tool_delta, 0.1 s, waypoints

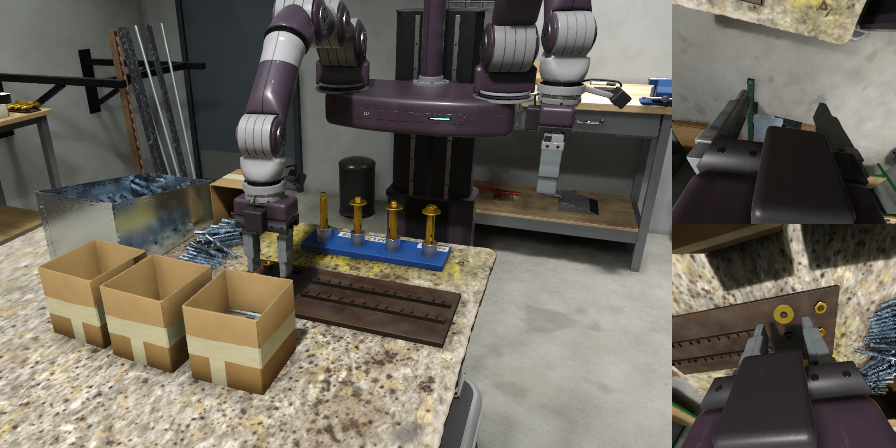R -119 433 839, 0 100 -1, -93 0 37, 50. L 347 294 874, 0 100 0, 37 0 93, 94. Base. Camera 509, -1 39 92, 100 2 0

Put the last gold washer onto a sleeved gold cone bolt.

R500500515 L500500500 B500500500
